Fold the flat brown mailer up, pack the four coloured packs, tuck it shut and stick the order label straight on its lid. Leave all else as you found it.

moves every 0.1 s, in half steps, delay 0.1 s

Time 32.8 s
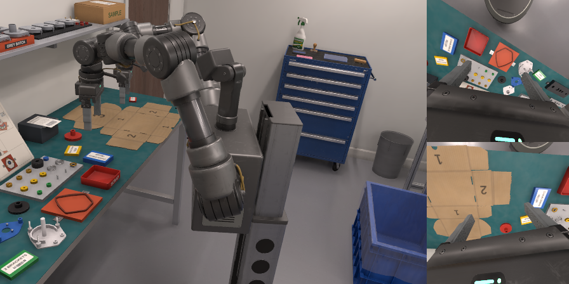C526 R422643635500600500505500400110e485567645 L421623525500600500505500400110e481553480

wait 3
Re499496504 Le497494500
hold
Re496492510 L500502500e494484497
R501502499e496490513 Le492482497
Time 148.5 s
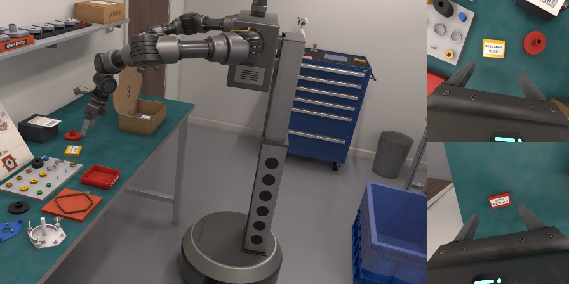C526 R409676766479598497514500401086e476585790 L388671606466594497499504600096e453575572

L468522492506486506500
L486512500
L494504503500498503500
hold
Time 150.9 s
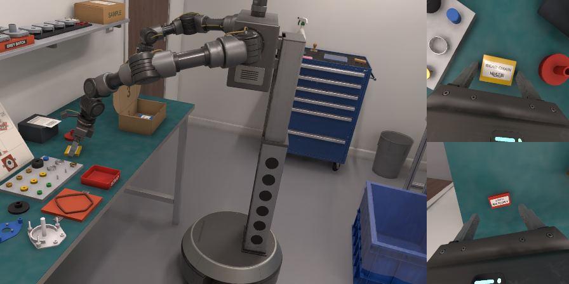C526 R409676766479598497514500401086e476585790 L377692602463593496490500599080e450594584

L500500500500500500497
hold
L500500500500500500497
hold
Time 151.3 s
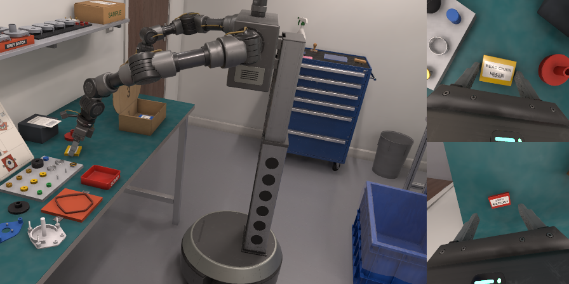C526 R409676766479598497514500401086e476585790 L377692602463593496490500599074e450594584

L501500501500500500497
hold
L501498499500500500497
hold
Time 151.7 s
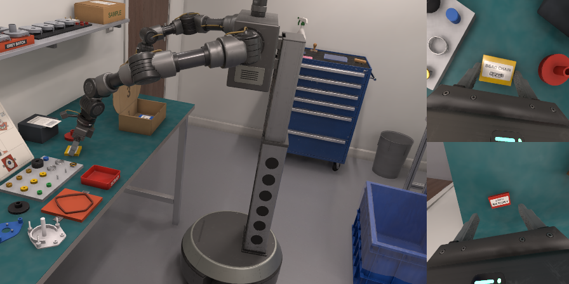C526 R409676766479598497514500401086e476585790 L377692602463593496490500599069e450594584

L500500500500500500497
hold
hold
hold
hold
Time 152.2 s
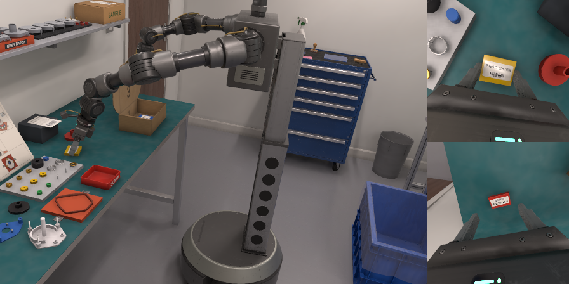C526 R409676766479598497514500401086e476585790 L377692602463593496490500599069e450594584

L500484500
L503464500e497468486
L507436504e498448474
L517418512500502500500e501438466
L533408526500504500500e508428459
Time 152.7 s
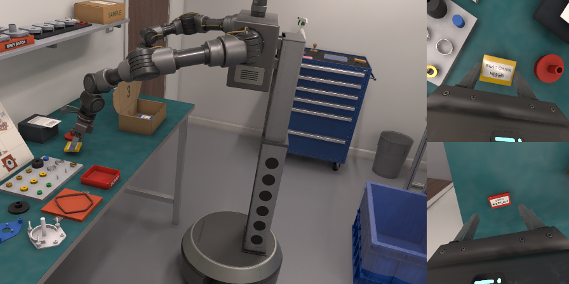C526 R409676766479598497514500401086e476585790 L377686602463593496490500599069e450588581

Re500504500 L553414541500506500500
L575432558500508500500
L593456571500510497500
L605474583500512497500
